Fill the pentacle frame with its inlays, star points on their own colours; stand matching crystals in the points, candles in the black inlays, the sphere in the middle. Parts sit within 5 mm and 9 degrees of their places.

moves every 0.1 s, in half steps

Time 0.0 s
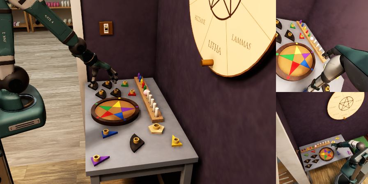C528 R463638528500600501585500553096t515488623i521606624m504606625e387524475

hold
Rm500498500
Ri498500500m500481499
Ri496500500m500456485
Ri495500500m501445462
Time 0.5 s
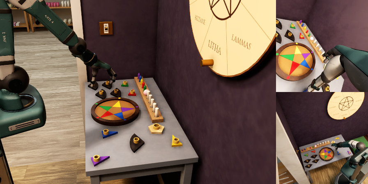C528 R463638528500600501585500553086t515488623i518605624m504572617e387524475

Rm502459456
Ri498500500m502482469
Rm501496487
Rm500499494
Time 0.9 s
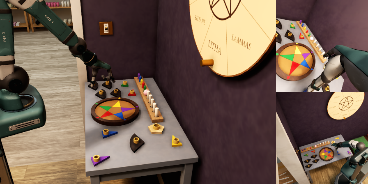C528 R463638528500600501585500553072t515488623i516605624m506544578e387524475

Rm500500495
R500498500
R500490500e500490500
R500480500e502478501
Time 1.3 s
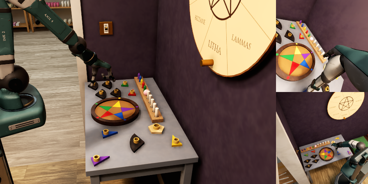C528 R463636528500600501585500553072t515488623i516605624m506544574e387524475

R500470500e502470501
R500464500e500464500
R500454500e496460498
R500446500e491458495
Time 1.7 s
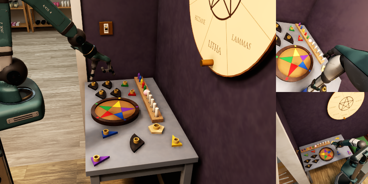C528 R463627528500600501585500553072t515488623i516605624m506544574e387516475

R500452500e495458497
R500458500e498458499
R500462500e502460501
R500460500e502460501
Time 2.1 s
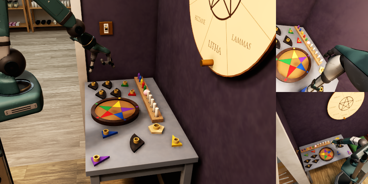C528 R463618528500600501585500553072t515488623i516605624m506544574e386507474

R500460500e500460500
R500460500e500460500
R500458500e500460500
R500460500e502458501
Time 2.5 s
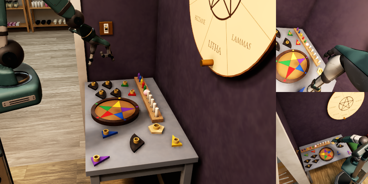C528 R463609528500600501585500553072t515488623i516605624m506544574e386498474

R500460500e502458501
R500462500e502458501
R501458498e500458500
R501458498e500458500
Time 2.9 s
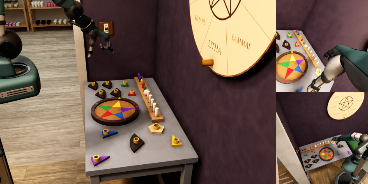C528 R463600528500600501585500553072t515488623i516605624m506544574e386489474

R500458500e500458500
R500458500e500458500
R500458500e500458500
R500458500e500458500
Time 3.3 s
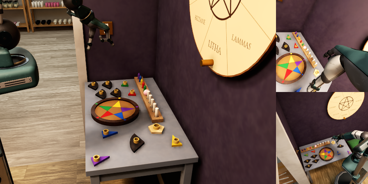C528 R463590528500600501585500553072t515488623i516605624m506544574e386480474

R500460500e502458501
R500460500e502458501
R500458500e500458500
R500460500e502458501
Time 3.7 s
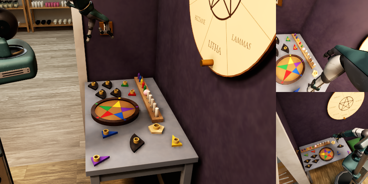C528 R463581528500600501585500553072t515488623i516605624m506544574e386471474

R500468500e509458505
R500480500e509468505
R500490500e504484502
hold
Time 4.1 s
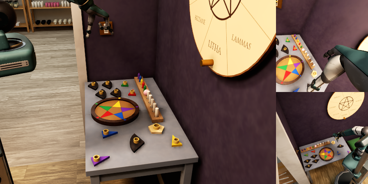C528 R463578528500600501585500553072t515488623i516605624m506544574e387464475

hold
hold
hold
hold
B499500505
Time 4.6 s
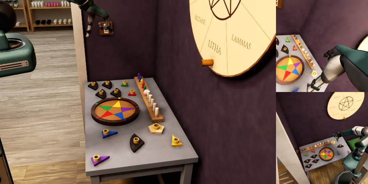C528 R463578528500600501585500553072t515488623i516605624m506544574e387464475

B497500513
B495500523
B493500533
B491500542
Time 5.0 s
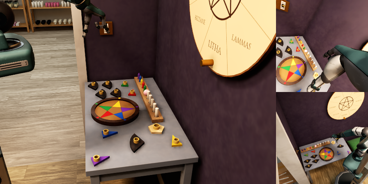C528 R457578533500600501581500558072t515488623i516605624m506544574e385464475

B489500550
R499498502 B488499557
B487499564
B485499569
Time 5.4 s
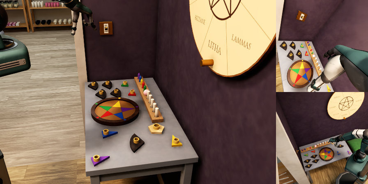C528 R440578544499600501570500571072t515488623i516605624m506544574e379464474

B484499573
R499500499 B484499577
B483499580
B482499581
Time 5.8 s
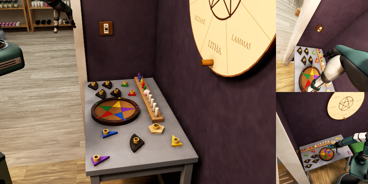C528 R415578553499600501552500585072t515488623i516605624m506544574e371464472

B482499581
B483498581
B484499578
B484499574
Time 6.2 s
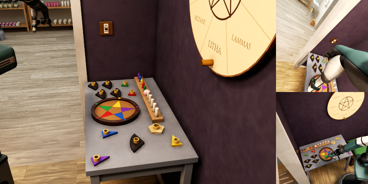C528 R387578556499600500530500595072t515488623i516605624m506544574e364464467

B485499571
B486499565
B487499558
B489499551
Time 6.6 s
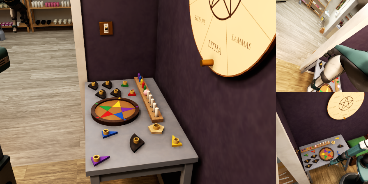C528 R366578554499600500513500599072t515488623i516605624m506544574e359464461

B491499543
B493499534
R502500500 B494499524
B496500515
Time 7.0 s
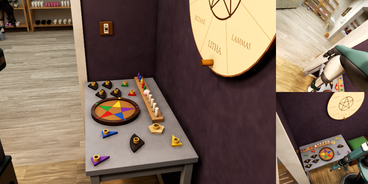C528 R352578551499600500500500600072t515488623i516605624m506544574e356464458

B499500506
B506500495
B515499482
R500502506 B525499470
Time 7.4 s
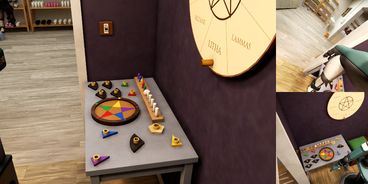C528 R353577552499600501501499600072t515488623i516605624m506544574e357464460

R503502508 B535498460
B544498450
B550497442
R502500502 B556496434
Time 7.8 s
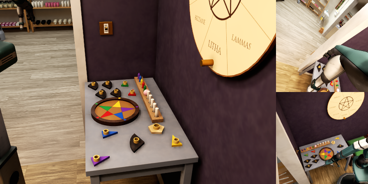C528 R371578570499600500516500599072t515488623i516605624m506544574e361464478

B561496428
B564496426
B564495424
B563495425
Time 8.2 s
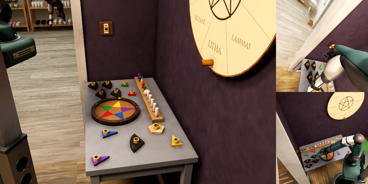C528 R404578591500600500538500592072t515488623i516605624m506544574e373464503

R503500496 B560496430
B556496436
B549497442
B542498452
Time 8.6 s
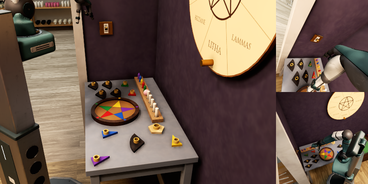C528 R436578602499600500556500583072t515488623i516605624m506544574e388464523

B533498461
R497498497 B523499472
B512499486
R494498497
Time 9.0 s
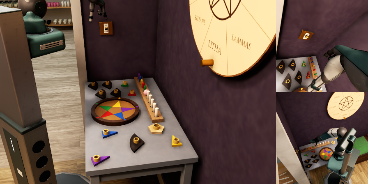C528 R450578606499600500563500578072t515488623i516605624m506544574e396464531

hold
hold
hold
hold
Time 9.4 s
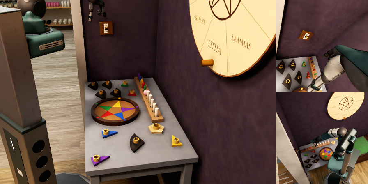C528 R450578605500600501563500578072t515488623i516605624m506544574e395464530

hold
hold
hold
hold
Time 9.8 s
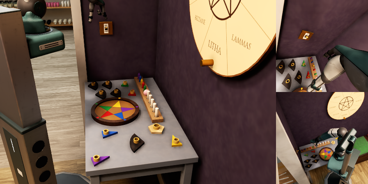C528 R450578605500600501563500578072t515488623i516605624m506544574e395464530

R501522501494494500500t500504501i500496501
R500548503487488501500t500512501i500489501
R500580506479482503500t500512501i500488501
R501602507473476503500t500513500i500487500
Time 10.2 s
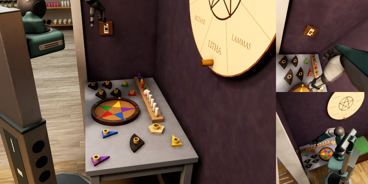C528 R450587605499600491557508582056t515498624i516595625m506544574e402465539

R500616506470470503500t500512500i500487500
R500620506472468505500t500513500i500487500
R498620504473468506500t500513500i500487500
R498620504473468506500t500511500i500495500
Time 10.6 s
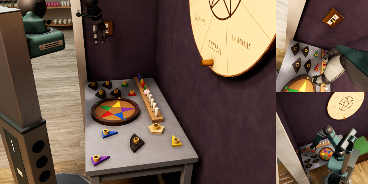C528 R450613606500595469536529589034t515513624i516579625m506544574e419476563

R498620504474466507500t500503500i500495500
R497622506476466509500t500502500
R497620506474466510500t500502500
R497620503475466512500i500497500
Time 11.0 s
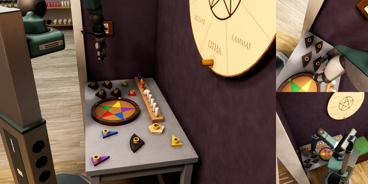C528 R450640606504587451510549587026t515518624i516574625m506544574e432497582

R497616503478468512500t501512498i501487498m500500498
R497608503483470511500t500504499i500496499m501500500
R497584503487476509500t500499500i499503500m500500501
R499556501490484507500i499507501
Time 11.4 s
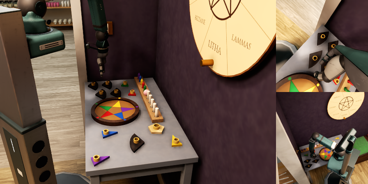C528 R449662606509579440487561578018t516524624i516569624m507544574e438519594

R500528500497492503500
hold
hold
R500500500500500500500
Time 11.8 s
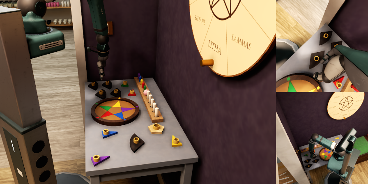C528 R450666606510578439483562577023t515521624i515573625m506544574e438523595

R500500500
hold
R500498500501498499500
R493498501510490493500
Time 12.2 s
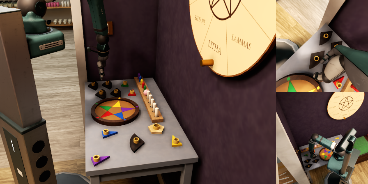C528 R450666606511579439483562577023t515521624i515573625m506544574e438523595

R487498504522482485500
R484500501531476477500
R483506499537470472500
R486512497539468469500
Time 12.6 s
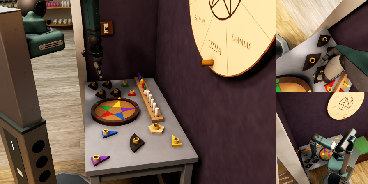C528 R447667607532586460477548585023t515521624i515573625m506544574e435520596

R489516494540470466500
R490518493540472463500
R492520491537474463500
R493520493530478467500
